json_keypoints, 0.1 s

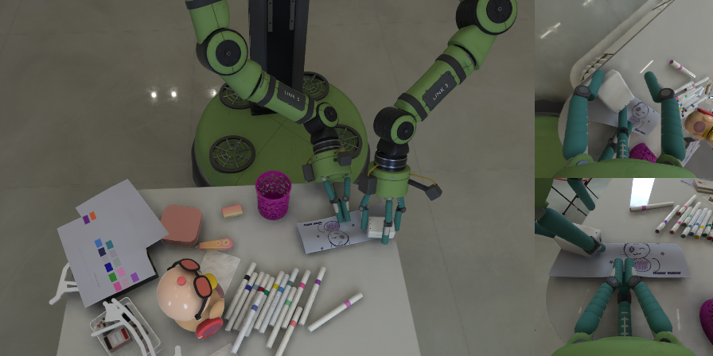R 481 55 19, 92 6 -40, 29 -78 55, 4. L 531 126 35, 52 -10 -85, 83 -16 53, 65. Camera 1025 -187 980, -57 8 -82, 14 99 0
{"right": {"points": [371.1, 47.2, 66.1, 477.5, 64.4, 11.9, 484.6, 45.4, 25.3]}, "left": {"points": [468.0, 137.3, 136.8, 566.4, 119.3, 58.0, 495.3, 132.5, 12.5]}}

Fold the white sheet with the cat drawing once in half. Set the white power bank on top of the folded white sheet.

{"right": {"points": [371.6, 46.3, 61.7, 476.4, 64.7, 4.7, 484.7, 43.7, 19.3]}, "left": {"points": [489.0, 121.8, 172.5, 583.4, 107.6, 90.7, 520.9, 117.3, 51.0]}}
